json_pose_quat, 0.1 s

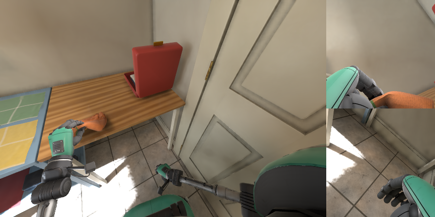R 312 -102 431, -12 4 -99, 92 39 -9, 59, tips 15 10 124, 21 84 126, 4 84 125, -13 85 121, -27 86 109. L 497 210 885, 86 -15 -48, -50 -12 -86, 1, tips 14 -39 123, 18 -55 125, 4 -55 125, -13 -51 122, -27 -52 109. Base. Head -17 38. Camera 144 -26 1280, 66 -23 -71, -29 -96 4
{"right": {"position": [0.312, -0.102, 0.431], "rotation": [0.061, -0.551, -0.832, 0.016], "gripper": 0.059, "thumb": [0.015, 0.010, 0.124], "index": [0.021, 0.084, 0.126], "middle": [0.004, 0.084, 0.125], "ring": [-0.013, 0.085, 0.121], "little": [-0.027, 0.086, 0.109]}, "left": {"position": [0.497, 0.210, 0.885], "rotation": [0.286, -0.616, 0.600, -0.423], "gripper": 0.001, "thumb": [0.014, -0.039, 0.123], "index": [0.018, -0.055, 0.125], "middle": [0.004, -0.055, 0.125], "ring": [-0.013, -0.051, 0.122], "little": [-0.027, -0.052, 0.109]}, "base": [0.000, 0.000, 0.000], "head": [-0.301, 0.660]}

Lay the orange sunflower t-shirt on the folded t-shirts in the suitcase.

{"right": {"gripper": 0.060, "thumb": [0.015, 0.009, 0.124], "little": [-0.027, 0.087, 0.109]}, "left": {"position": [0.507, 0.212, 0.904], "rotation": [0.255, -0.636, 0.606, -0.404], "gripper": 0.000, "thumb": [0.019, -0.070, 0.107], "index": [0.020, -0.038, 0.117], "middle": [0.005, -0.046, 0.121], "ring": [-0.013, -0.050, 0.121]}, "head": [-0.298, 0.661]}
